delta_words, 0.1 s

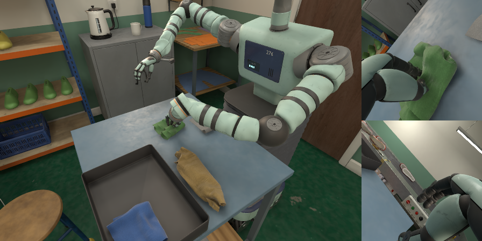R -180 413 867, -30 85 -44, -48 -53 -70, 50, tips 13 8 105, 18 70 105, 4 71 105. L -31 553 671, 0 100 0, 48 0 -88, 18, tips 17 -55 93, 18 -84 106, 4 -87 105. Base. Camera 576, -1 60 80, 100 1 0

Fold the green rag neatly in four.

R right 0 close 1t500500500i500499500m500499500 L up 11 near 1 ccw 1 open 1t500500500i500497499m500500500 B500500500
